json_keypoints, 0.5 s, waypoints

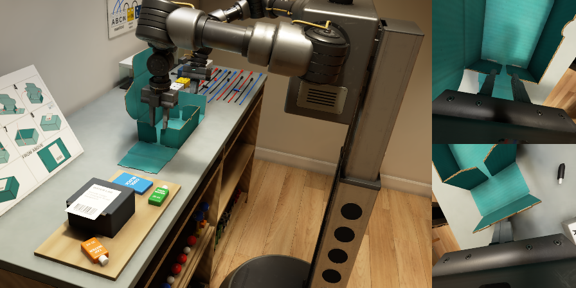R 532 -259 61, -2 38 -93, 97 -22 -11, 0. L 533 70 84, 1 0 -100, -100 -2 -1, 33. Base. Camera 50 1160 663, 22 -85 -47, -95 -29 8
{"right": {"points": [534.6, -304.1, 171.7, 522.8, -256.8, 61.6, 542.2, -261.2, 59.4]}, "left": {"points": [531.2, 69.8, 204.1, 506.3, 69.3, 83.7, 559.7, 70.2, 84.5]}, "base": [0.0, 0.0, 0.000]}

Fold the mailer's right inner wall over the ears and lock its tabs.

{"right": {"points": [536.7, -238.1, 223.9, 524.9, -196.0, 111.7, 544.7, -198.7, 110.4]}, "left": {"points": [532.4, 72.2, 190.3, 505.1, 72.0, 70.2, 560.4, 72.9, 70.4]}}
